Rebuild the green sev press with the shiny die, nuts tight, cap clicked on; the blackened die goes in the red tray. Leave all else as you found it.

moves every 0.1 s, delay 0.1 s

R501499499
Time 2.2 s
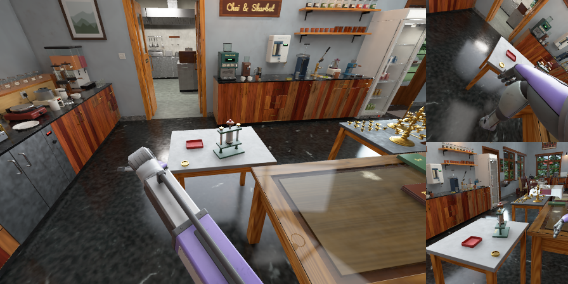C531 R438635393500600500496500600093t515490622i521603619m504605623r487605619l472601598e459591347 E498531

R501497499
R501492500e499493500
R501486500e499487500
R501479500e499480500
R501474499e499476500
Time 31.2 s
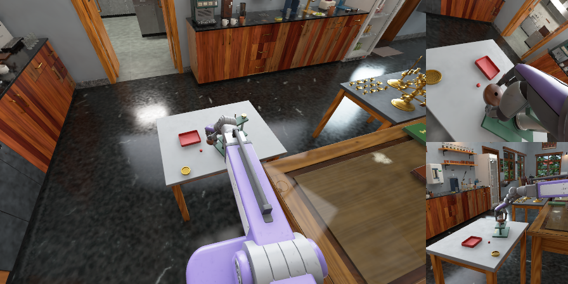C549 R494683413501600499444501583024t515515622i516577623m507532570r492528564l483531556e517628368 E488549

R490556490
R495558495
R499555498
R500550499
R501538499
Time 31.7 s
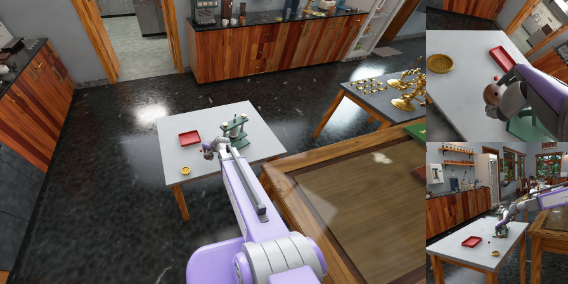C549 R490712409501600499444501583024t515515622i516577623m507532570r492528564l483531556e513651366 E488549

R501527499
R501515500t500509499i500491500r500500499
R500506500t500501500i500501500r500501500
Rt500499500r499500500
Rt500499500r500500499
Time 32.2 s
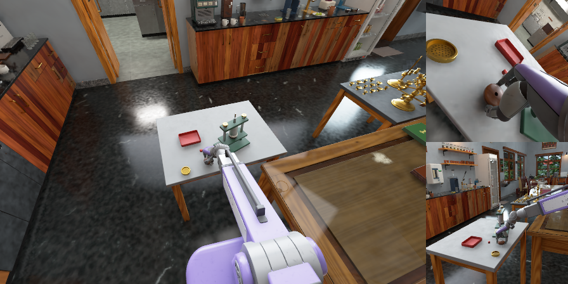C549 R490723409500600499444501583026t515515622i515578623m507532570r492529564l483531556e513662366 E488549

Rt500499500i501500500r500500499
Rt500499500i500501500
Rt500495500i500505500m500500501r500500501l500500501
Rt500492500i499509499m500501508r500500505l500500502
Rt500494500m500501511r499501509l500500508
Rt500498500m500503513l500501510
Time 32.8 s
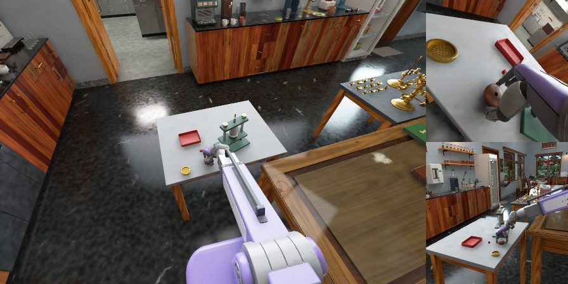C549 R490723409501600499444501583034t515509622i516583623m507532572r492528566l483531557e513662366 E488549

R501498499t500501500i500501500m500503509r499502508l500501509
R501488499m500503506r500501503l500500505
R501476500t500503500i500499500m500502503r500502503l500501505
R501461500t500506500i500495501
R502450501500501500500t500509500i500492501
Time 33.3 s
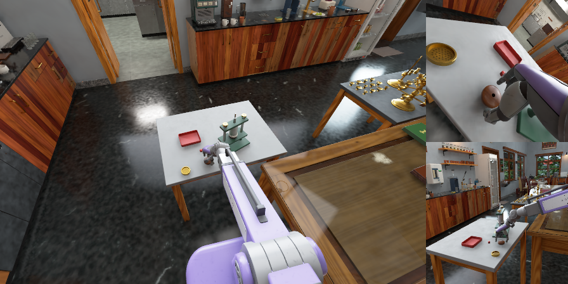C549 R490718409500600499444501583039t515508622i515587623m507536586r491531577l483531568e513658366 E488549

R504444503500504500500t500509499i500492500
R507443505500506500500t500506500i500496500
R511444509500510500500t500504500i500498500l500500501
R515445513501513501500t500503500i500496500
R518449517501517500500t500497500i500494500m500499500r500499499
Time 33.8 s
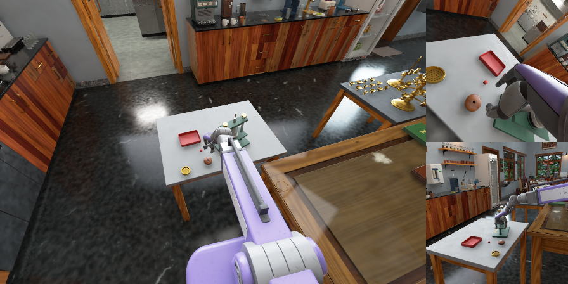C549 R493691412501600499451501587025t515518622i515579623m507537586r491532578l482532570e514636365 E488549

R520455519500519500500t500495500i500501500m500500501
R521461520500520500500t500499500i499500500
R521467520500520500500i500498500
R520473519501519500500t501509498i501489499m500499498r500499498l500500499
R520477519501519500500t500503500i500499500m499500500r500500499l500501500
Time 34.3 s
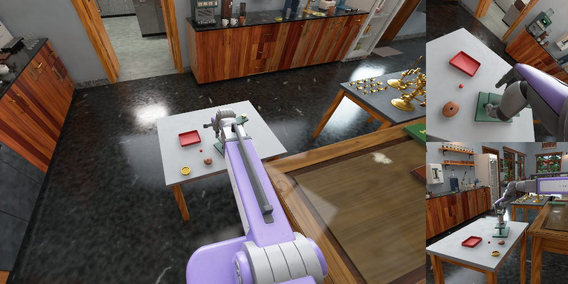C549 R502669421500600499482501598024t515517622i515576623m507537587r491531578l482532570e516619370 E488549

R520481519501519500500
R521484520500520500500m500500501
R521489519500520499500
R519495518501518499500
R513504512501512499500i500501500
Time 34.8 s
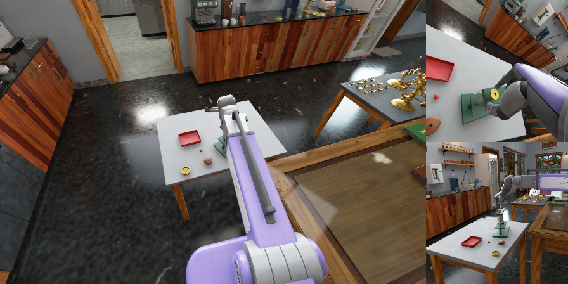C549 R512660431499600500516500599020t515520622i515574623m506536587r491531578l482533570e516611378 E488549

R506511505500506500500
R502509501
hold
hold
hold
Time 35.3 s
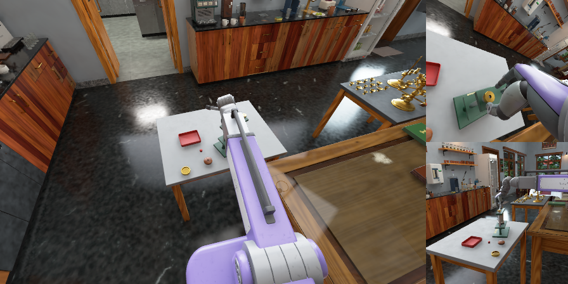C549 R516663435500600500528500596020t515520622i515575623m506536587r491531578l482533570e516614382 E488549

hold
R500506500t500504500i500494500
R500513500t500506500i500493500
R500515500i500492500
R500512500t499505500i500493499
R500507500t499504500i500497500
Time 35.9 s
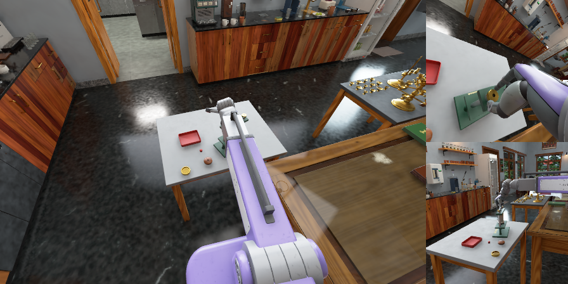C549 R516668435500600500528500596012t516525622i515568623m506536587r491531578l482533570e516617382 E488549

Rt500507498i501492499m500500499
Rt502522492i504476494m500499496r500499496l501499498
Rt503529488i505469490m500498496l502499496
Rt502520493i503478494m500498496r500499496
Rt502518494i502482495m500498496r500499496l502500496
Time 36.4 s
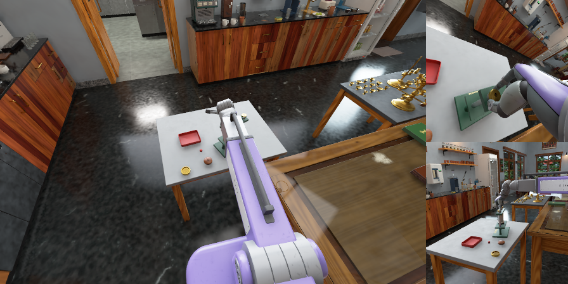C549 R515670435500600500528500596007t516527622i517565623m506535583r492531575l482532567e515619382 E488549

Rm500498496r500499496l501499496
R501499499500499499500t502522492i503477494m500499496r500499496l501499496
R502499499500491499500t502517494i502481495m500499496r500499496l501499496
R502499499500481500500m500499496r500499496l501500496
R503499499500476501500t502522492i504478494m500499496r500499496
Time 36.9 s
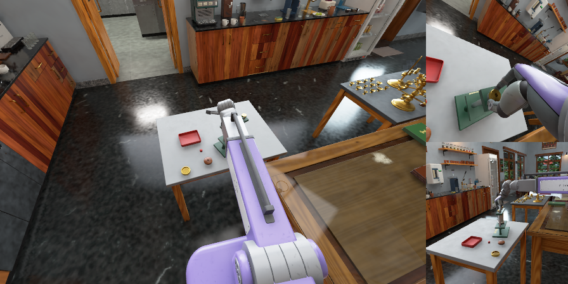C549 R515670435501600500520500598007t517527622i515565623m507533578r492529570l484530561e516619382 E488549

R502499499500475500500t501526489i505473491m500499496r500499496l500500498
R502499499500475500500t500529487i505469489m500500496r500500496l500500498
R502499499500477500500t500532485i506465486
R503499500500485501500t501535482i508462483m500500497r500500497
R503499500t501536481i508460482m500500497r500500497
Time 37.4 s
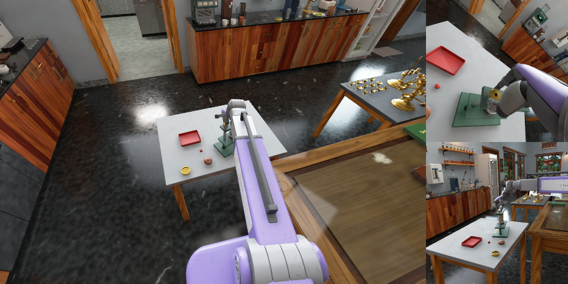C549 R515670435501600500479500598005t519528621i516565623m507532572r492529565l483531557e526619383 E488549

hold
hold
hold
R501499500500492500500t499532484i507465485
R500499500500482500500t498529487i506468488
R501499499500468500500t497527488i505470489
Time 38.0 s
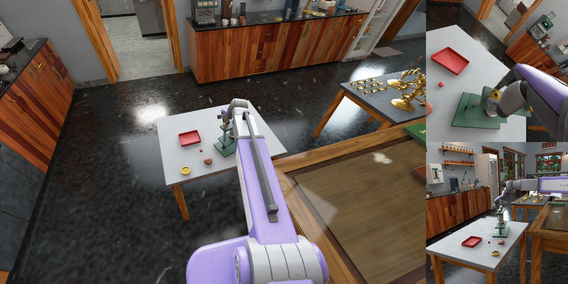C549 R515670435500600500469500595005t519528621i515564622m507532570r492528564l483531556e528619384 E488549

R501499499500457500500t498526489i505473490
R502499500500450500500t498524490i504473491
R502499501500448500500t499523491i504474492
R501499501500448501500i503475492
R500499500500452501500t502523491i498477492
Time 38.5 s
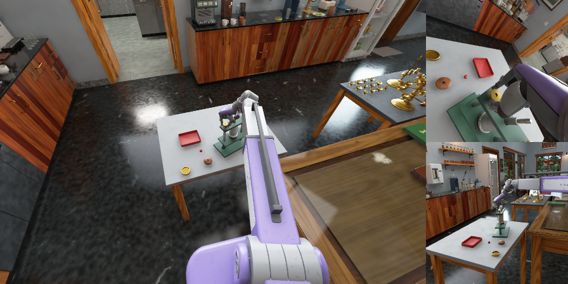C549 R515670435501600500411501546005t513527621i522562623m507532570r492528564l483531556e539619398 E488549

R501499501500468501500t505523492i497480493
Ri499480493
R502499502499497500500i501481493
hold
Rt501525491i503481494
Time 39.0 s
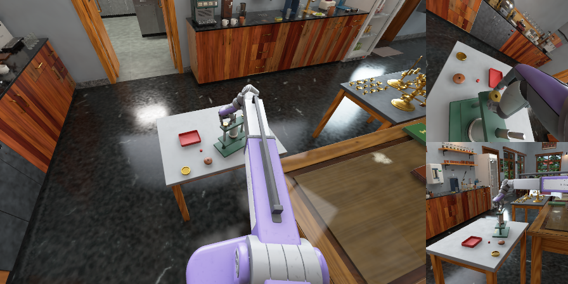C549 R515669434500600500401500511006t517526622i516562622m507532570r492528564l483531556e542619410 E488549

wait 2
Rt500513497i501490498r500500499
R502498501t500499500i500499500r500500501
Ri500501500r499500500
Rt500499500r500500499
Rr500500499
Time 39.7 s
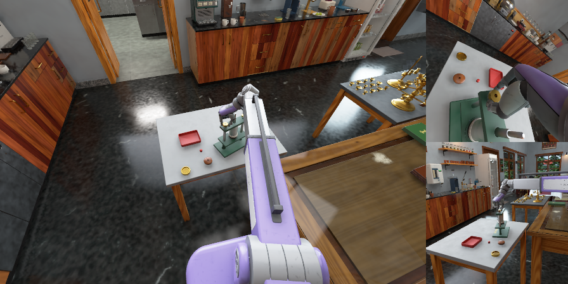C549 R515669434500600500401500511009t517524622i516565623m507532570r492528565l483531556e542619410 E488549

R501499501501503500500t500499500i499500500
R501499501501519500500t499495499i499504500m500500501r500500501l500500501
R501499500500537500500t498492499i499511500m500500503r499501506l500500506
R501498498500547500500t498493500i500512500m500502510l500499507
R500498498501549500500t498498500i500507500m500501507r499502509l500501509
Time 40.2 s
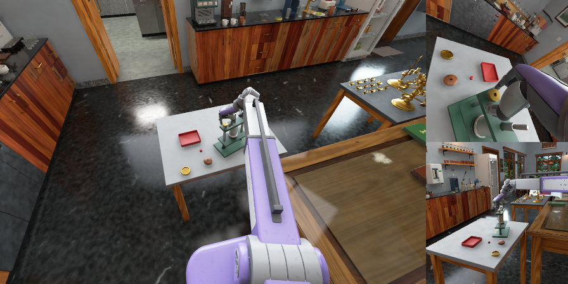C549 R515669435500600499410500543019t516518621i515572623m507532572r492529568l483530560e541619404 E488549

R500498499501548500500t499502501i500501500m500503511l500501505
R500499499501548500500t500503500r500502504l500501503
R500499499501549500500m500502507r500501503l500501502
R500499499501549499500i500499500l500501502
R499498500501549499500t500501500m499501503l500501505
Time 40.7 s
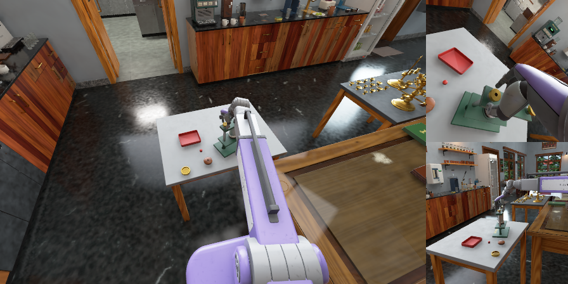C549 R515669435500600499473501596021t515519622i515576623m507535585r491531577l483531567e530619385 E488549

R499498500501546499500
R501497500502530499500
R503497500
R502498500501503500500l500501501
hold
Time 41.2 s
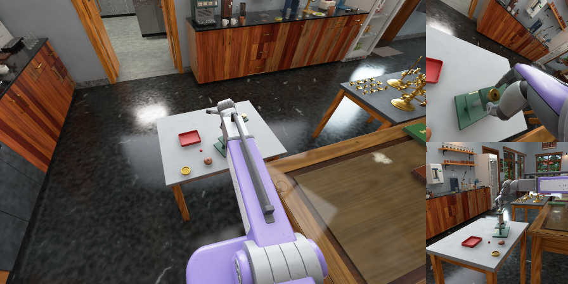C549 R516669435500600501524499597021t515520622i515575623m506536587r491531579l482532570e516618382 E488549

R501499499500500500500
R501499499
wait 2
R488500491
R478501482499500500500
R483500473
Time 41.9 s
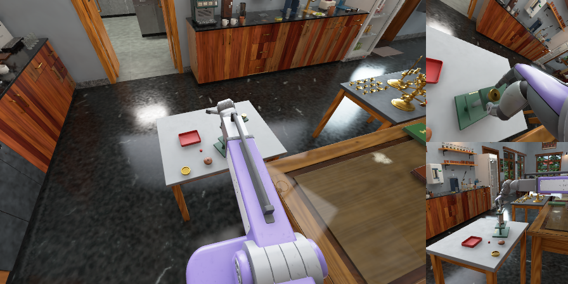C549 R512669433500600501525499597021t515520622i515575623m506536587r491531579l482532570e512618379 E488549

R497499471
R514499476i500497500
R526499487i498496500
R528499505
R520499519i499500500
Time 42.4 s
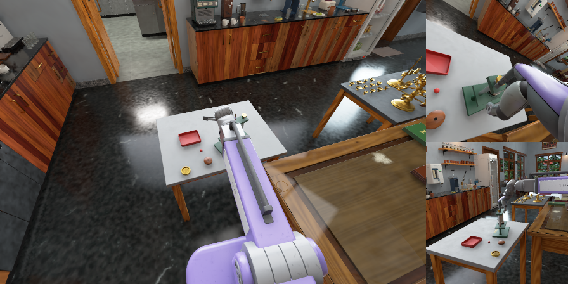C549 R514669423500600500524500597020t515520622i516574623m506536587r491531579l482532570e516618370 E488549

R503499526
R488499524i500505500
R476499511i500506500
R472500496i501501500
R482499480
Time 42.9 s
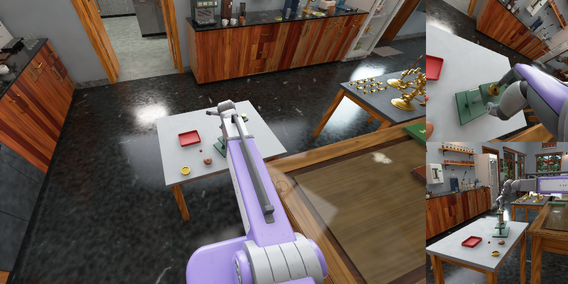C549 R514669432500600499525501597022t515520622i514578623m506536587r491531579l482532570e515618380 E488549

R495499472i501495500
R513499476i500494500
R526499486i499492500
R528499504i498496500
R520499518i499500500
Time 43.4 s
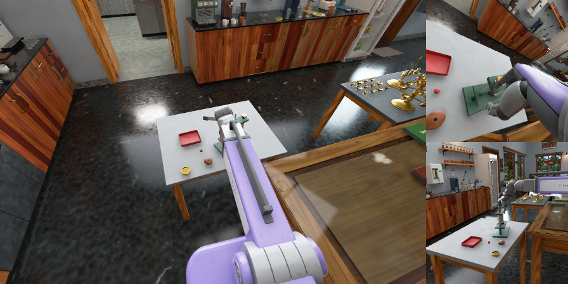C549 R514669423500600500524500597020t515520622i516573623m506536587r491531579l482532570e516618371 E488549

R504499526i499504500
R489499524i499507500
R475499512i500509500
R471500496i500503500
R481499480i501499500
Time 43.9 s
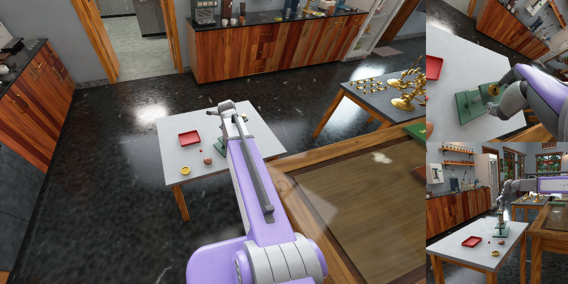C549 R514669432500600499525500597022t515520622i514578623m506536587r491531579l482532570e515618380 E488549

R496499472i500496500
R513499476i500495500
R526499486i498492500
R529499504i498496500
R521499519i498500500
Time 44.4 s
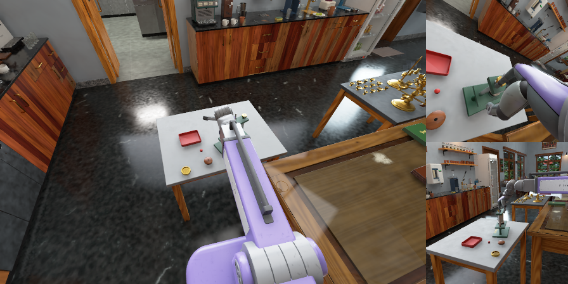C549 R514669423500600500524500597020t515520622i516573623m506536587r491531579l482532570e516618370 E488549

R504499526i499503500
R488499524i499508500
R476500512i500508500
R471500496i501503500
R481499480
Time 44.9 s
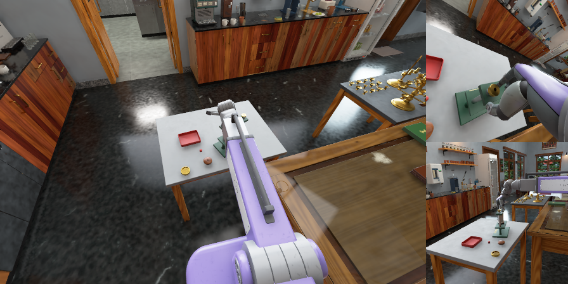C549 R514669432500600500525500597022t515520622i514578623m506536587r491531579l482532570e515618380 E488549

R496499472i500496500
R514499476i500495500
R526499486i498492500
R529499504i498496500
R521499520i498500500
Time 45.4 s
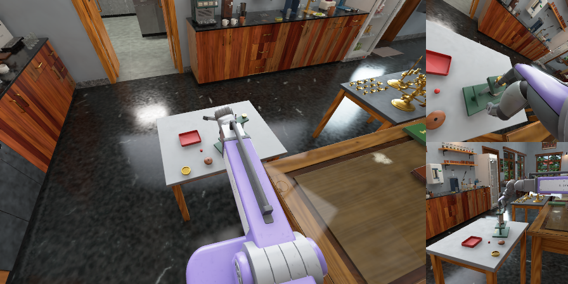C549 R516669423500600500524500597020t515520622i516574623m506536587r491531579l482532570e518618371 E488549

R505500529i499502500
R492500531i499507501
R489500522i499508501
Ri500504500
Ri500501500
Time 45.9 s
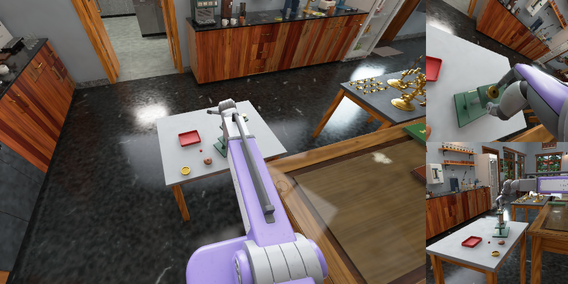C549 R516669435500600499525501597020t515520622i515575623m506536587r491531579l482532570e517618382 E488549

Ri501499500
hold
hold
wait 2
R487499491
R476498482
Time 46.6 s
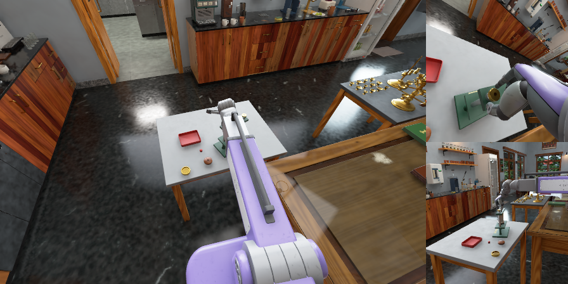C549 R516669435500600500525500597021t515520622i515575623m506536587r491531579l482532570e516618382 E488549

R482498474
R496498471
R514499477i499498499
R525499487i498496499
R528499504
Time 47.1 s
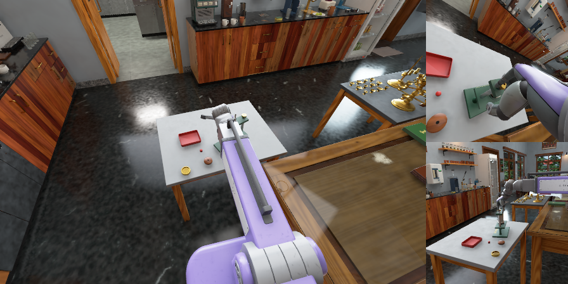C549 R512668423500600500524500597020t515520622i516574623m506536587r491531579l482532570e515618370 E488549

R520499519i499501500
R504499526
R488500524i500506501
R475500512i500506501
R472500496i501502500
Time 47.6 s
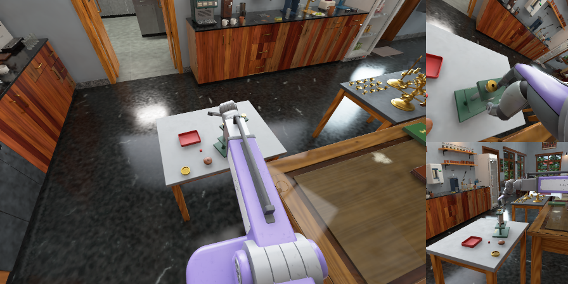C549 R517668431500600500525500597021t515520622i514575623m506536587r491531579l482532570e517618379 E488549

R482499480i501498500
R496499472i501496500
R514499476i500496500
R526499486i499494500
R528499505i498497500
